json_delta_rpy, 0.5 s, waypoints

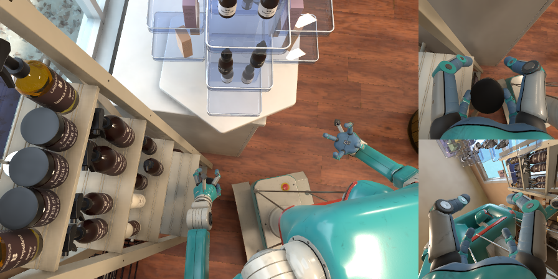R 288 -91 887, 5 61 79, -83 47 -31, 83, tips 0 -48 123, 48 0 123, 0 48 123, -48 0 123. L 259 357 719, 63 -25 -74, 34 -77 54, 84, tips 0 44 123, 44 0 123, 0 -54 123, -48 0 123. Camera 173 369 1784, 21 -4 -98, -18 -98 0

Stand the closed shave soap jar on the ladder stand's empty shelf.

{"right": {"position": {"x": 0.3, "y": 0.0, "z": -0.1}, "thumb": {"thumb_x": 0.0, "thumb_y": -0.2, "thumb_z": 0.0}, "index": {"index_x": 0.4, "index_y": 0.0, "index_z": 0.0}, "middle": {"middle_x": 0.0, "middle_y": 0.4, "middle_z": 0.0}, "ring": {"ring_x": 0.2, "ring_y": 0.0, "ring_z": 0.0}}, "left": {"position": {"x": 13.0, "y": 84.2, "z": -73.9}, "rotation": {"roll": 6.4, "pitch": 3.4, "yaw": 11.1}, "grip": 0.55, "thumb": {"thumb_x": 0.0, "thumb_y": 0.7, "thumb_z": 0.0}, "middle": {"middle_x": 0.0, "middle_y": 46.9, "middle_z": -11.7}, "ring": {"ring_x": 39.8, "ring_y": 0.0, "ring_z": -11.1}}}
